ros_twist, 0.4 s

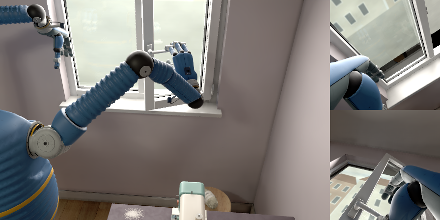R 652 -705 1418, 90 44 -3, 2 1 100, 50, tips 27 37 198, 37 113 200, 7 113 200, -22 114 194. L 644 -112 1380, 0 0 -100, -100 0 0, 154, tips 26 17 196, 37 -167 199, 7 -168 200, -22 -169 194. Camera -833 -796 1975, 85 6 -52, 8 -100 1

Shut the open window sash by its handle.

right_twist: {linear: {x: 0.001, y: 0.001, z: 0.004}, angular: {x: 0.01, y: -0.02, z: 0.00}}
right_gripper: {position: 0.050}
right_thumb: {thumb_x: 0.000, thumb_y: 0.000, thumb_z: 0.000}
right_index: {index_x: 0.000, index_y: 0.000, index_z: 0.000}
right_middle: {middle_x: 0.000, middle_y: 0.000, middle_z: 0.000}
right_ring: {ring_x: 0.000, ring_y: 0.000, ring_z: 0.000}
left_twist: {linear: {x: 0.000, y: 0.000, z: 0.000}, angular: {x: 0.00, y: 0.00, z: 0.00}}
left_gripper: {position: 0.154}
left_thumb: {thumb_x: 0.000, thumb_y: 0.000, thumb_z: 0.000}
left_index: {index_x: 0.000, index_y: 0.000, index_z: 0.000}
left_middle: {middle_x: 0.000, middle_y: 0.000, middle_z: 0.000}
left_ring: {ring_x: 0.000, ring_y: 0.000, ring_z: 0.000}
